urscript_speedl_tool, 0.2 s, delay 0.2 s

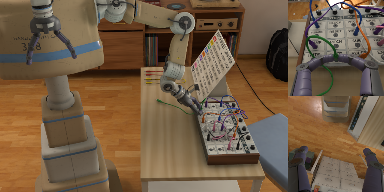R -315 493 951, 0 100 0, 96 0 28, 126, tips 0 -74 146, 0 74 147. L 259 922 1213, 71 70 3, 3 2 -100, 5, tips 0 11 130, 0 -10 131. Base. Camera 1732, -1 57 82, 100 2 0

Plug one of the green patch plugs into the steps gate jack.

speedl(in_tool([0.000, 0.000, 0.000, 0.00, 0.00, 0.00]), a=5) # right
rq_move(0) # right
set_thumb([0.000, 0.000, 0.000]) # right
set_index([0.000, 0.000, 0.000]) # right
speedl(in_tool([-0.010, -0.003, 0.014, 0.00, 0.00, 0.00]), a=5) # left
rq_move(255) # left
set_thumb([0.000, -0.015, -0.020]) # left
set_index([0.000, 0.025, -0.030]) # left
set_base([0.000, 0.000, 0.00])
